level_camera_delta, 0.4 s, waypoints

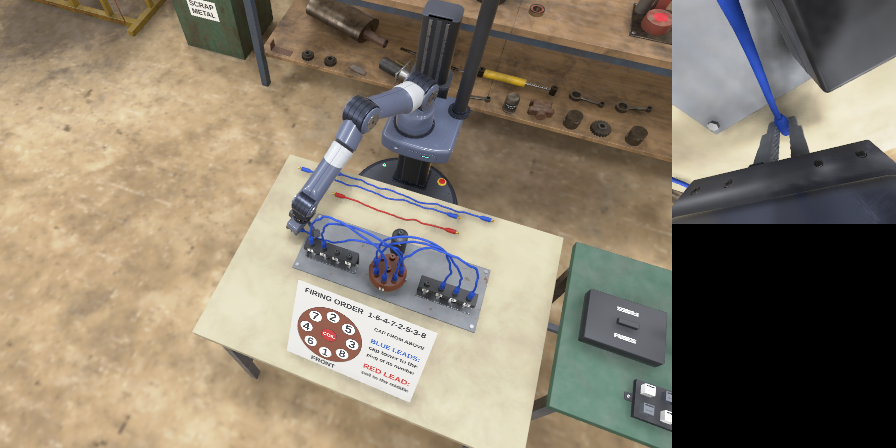R -180 1508 832, -18 97 14, -60 0 -80, 16. Base. Camera 1529, -3 87 49, 100 3 0

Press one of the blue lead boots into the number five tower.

R497480507500500500484 B500501500
